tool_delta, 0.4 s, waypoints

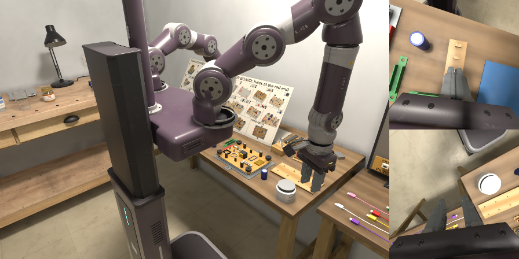R 323 522 603, 0 100 1, -33 -1 95, 33. L 51 651 1175, -31 90 -29, -68 0 73, 5. Base. Camera 678, -2 47 88, 100 5 0

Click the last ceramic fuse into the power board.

R499500500 L511500477501500499495 B501500500
